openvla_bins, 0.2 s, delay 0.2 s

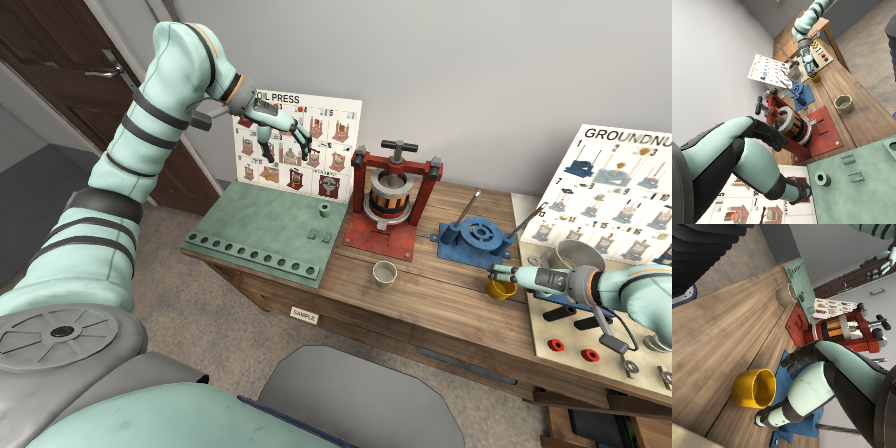R 391 130 498, 20 29 93, -88 -36 30, 64, tips 13 1 105, 18 78 105, 3 78 105. L -100 -139 461, 5 57 82, -99 12 -1, 56, tips 13 -5 104, 17 -73 106, 3 -74 105. Base. Head 18 46. Camera 569, -5 -58 -81

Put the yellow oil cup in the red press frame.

128 128 128 128 128 128 210 128 128 128 128 128 128 128 128 128 107 124 128 128 123 123 176 128 128 128 128 128 128 128 128 128 128 128 128 128 128
